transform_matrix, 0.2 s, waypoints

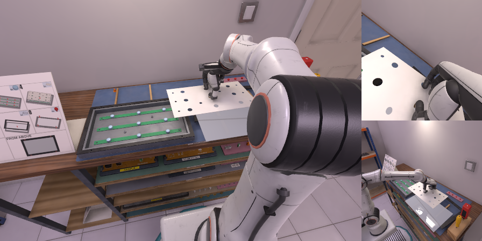R 620 -122 67, -3 -1 -100, 100 1 -3, 22, tips 24 37 154, 24 98 156, 9 62 99, -14 58 88, -30 56 80. Base. Head -11 46. Camera 20 140 538, 68 -14 -72, -20 -98 0
matrix: -0.010 0.999 -0.030 0.620 1.000 0.010 -0.006 -0.122 -0.005 -0.030 -1.000 0.067; gripper: 0.022; thumb: 0.024 0.037 0.154; index: 0.024 0.098 0.156; middle: 0.009 0.062 0.099; ring: -0.014 0.058 0.088; little: -0.030 0.056 0.080
base: 0.000 0.000 0.000
head: -0.200 0.801

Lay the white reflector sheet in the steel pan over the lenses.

matrix: -0.022 0.999 -0.043 0.607 1.000 0.022 0.001 -0.023 0.002 -0.043 -0.999 0.063; gripper: 0.007; thumb: 0.024 0.040 0.153; index: 0.024 0.095 0.155; middle: 0.009 0.062 0.100
head: -0.191 0.793
